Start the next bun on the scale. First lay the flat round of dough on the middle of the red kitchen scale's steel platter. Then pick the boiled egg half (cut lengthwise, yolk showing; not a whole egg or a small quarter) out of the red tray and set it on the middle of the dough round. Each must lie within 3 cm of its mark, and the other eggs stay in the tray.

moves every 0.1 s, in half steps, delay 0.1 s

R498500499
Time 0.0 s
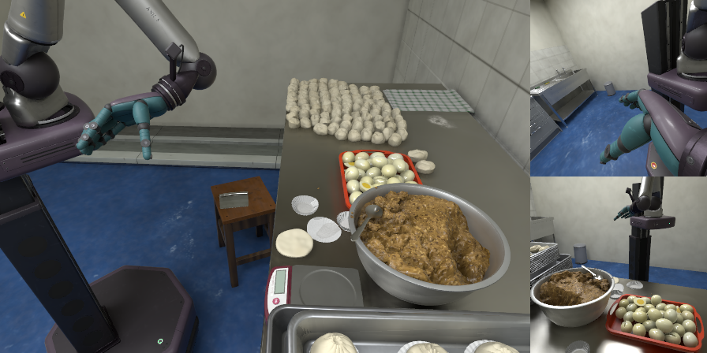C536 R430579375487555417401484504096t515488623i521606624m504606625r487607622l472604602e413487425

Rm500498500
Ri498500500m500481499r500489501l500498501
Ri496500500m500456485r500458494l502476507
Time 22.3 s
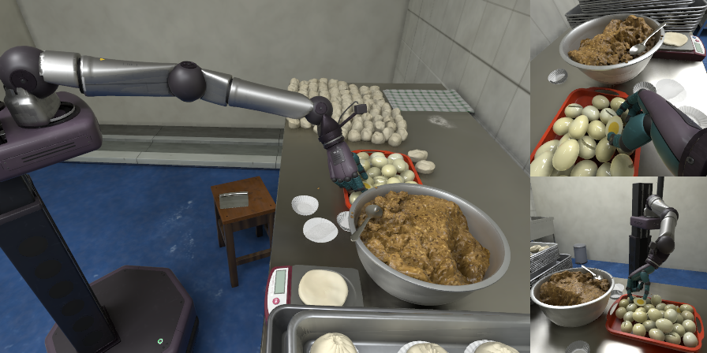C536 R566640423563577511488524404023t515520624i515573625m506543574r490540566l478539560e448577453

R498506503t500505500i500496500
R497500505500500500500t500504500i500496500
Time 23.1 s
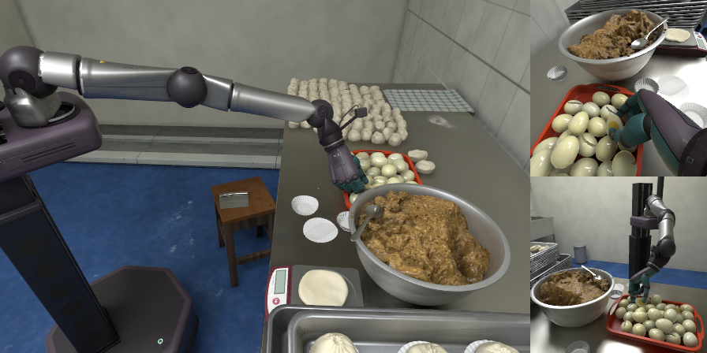C536 R566642425563577511487524404010t515529625i515566626m506543574r490540566l478539560e448578450

Rt500506500i501492500
Rt500506499i501491499
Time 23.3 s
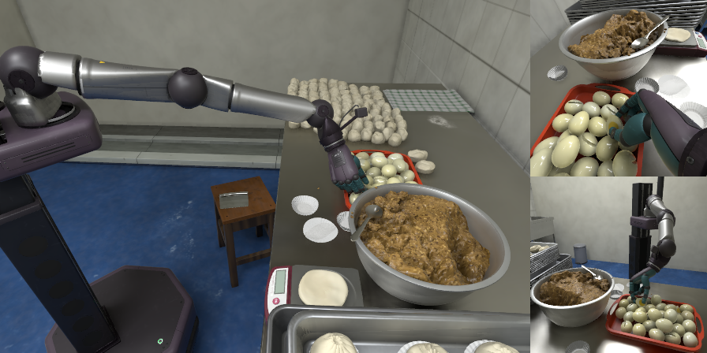C536 R567642425563577511487524404008t515531625i515564626m506543574r490540566l478539560e449578449

Rt499507499i501490499
Rt499507499i500495499
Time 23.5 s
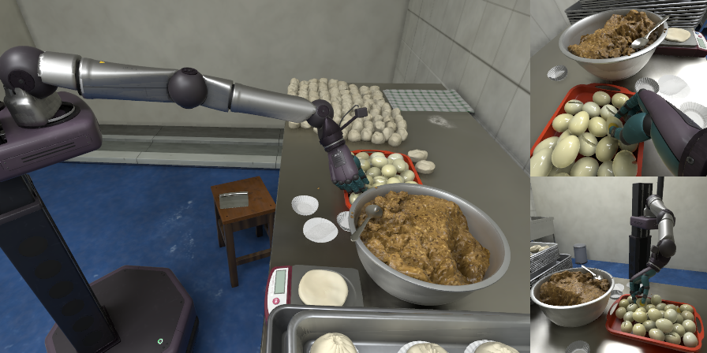C536 R567642425563577511487524404005t516532625i515562627m506543574r490540566l478539560e449578449

Rt499505499i501492498
Rt500510497i502486496m500500498r500500498l501500498
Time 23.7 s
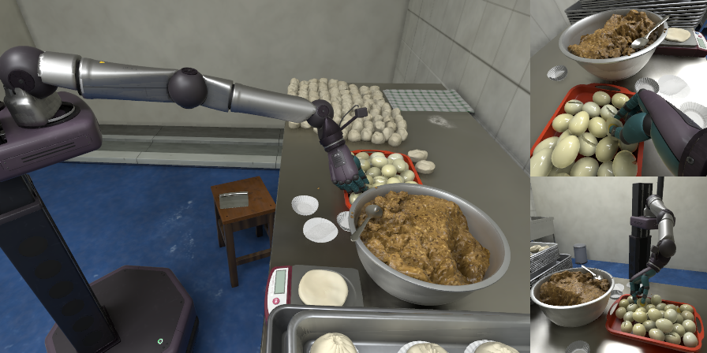C536 R567642425563577511487524404003t515534625i515560627m506543574r490540566l478539560e449578449

R496496500t500512496i502484495m500500497r500500497
R496488500m500500497l501500497
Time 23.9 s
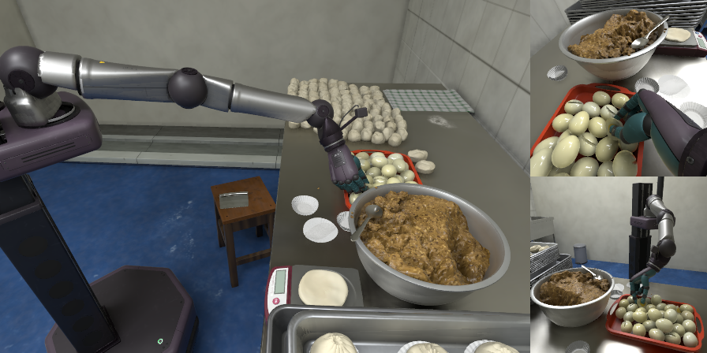C536 R567642425563577511487524404001t516534625i516557627m506543573r490540565l479539558e449578449

R496476502m500500497r500500497
R496462502i502488496m500500497r500500497l501500497
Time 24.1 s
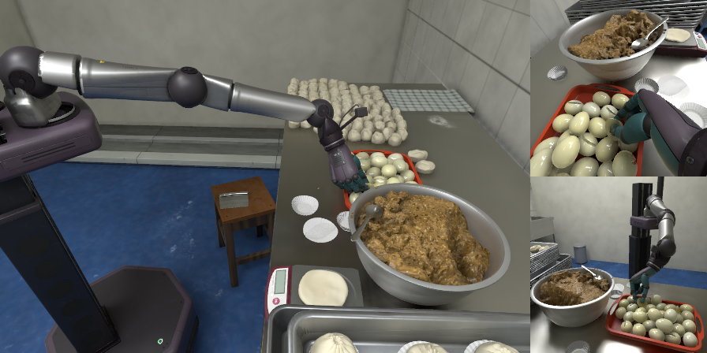C536 R566641425563577511487524404000t515535625i516556626m506543571r490540563l479539557e449578449

R497450501m500500497r500500497
R496442500m500500497r500500497l500500498
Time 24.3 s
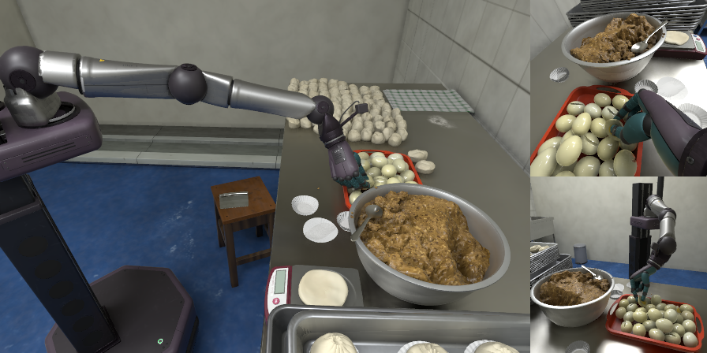C536 R566639425563577511488524404000t514535625i516556626m506543569r491540561l480539555e448577451

R497440498m500500497r500500497l500500498
R496456500m500500497
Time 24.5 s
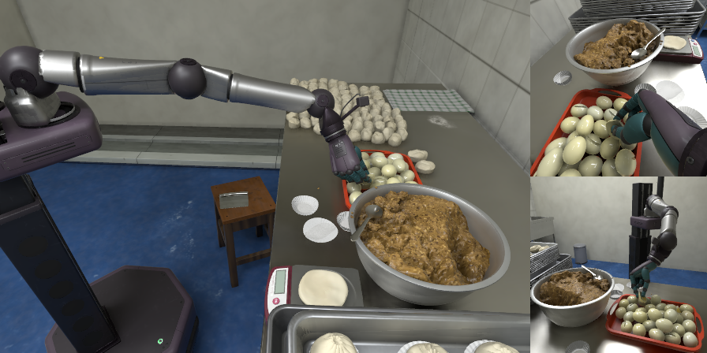C536 R566634425563577511488524404000t513535625i516555626m506543567r491540560l479539554e448574454

Rm500500497r499501498l500501498
hold
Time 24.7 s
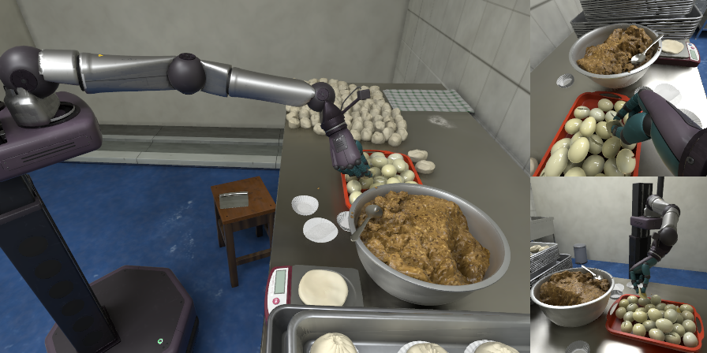C536 R566630425563577511487524404000t513535624i516555626m506544566r491540558l479539553e448572456

Rm500501498
Rr500501499l500501499
hold
